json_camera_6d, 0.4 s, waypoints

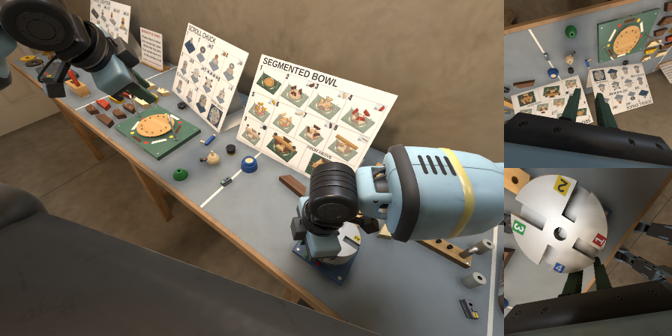R 121 176 493, -1 67 74, 8 74 -67, 21. L -226 -164 473, 19 15 97, -49 -84 23, 28. Base. Head 19 48. Camera 554, 0 -67 -74
{"right": {"position": [0.121, 0.176, 0.493], "rotation": [0.996, -0.057, 0.063, 0.084, 0.740, -0.668], "gripper": 0.021}, "left": {"position": [-0.226, -0.164, 0.473], "rotation": [-0.849, 0.521, 0.091, -0.492, -0.841, 0.225], "gripper": 0.028}, "base": [0.000, 0.000, 0.000], "head": [0.323, 0.837]}

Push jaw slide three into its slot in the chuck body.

{"right": {"position": [0.134, 0.129, 0.439], "rotation": [0.996, -0.068, 0.050, 0.084, 0.760, -0.644], "gripper": 0.021}, "left": {"position": [-0.168, -0.129, 0.519], "rotation": [-0.835, 0.539, -0.115, -0.542, -0.766, 0.344], "gripper": 0.031}, "base": [0.000, 0.000, 0.000], "head": [0.321, 0.837]}
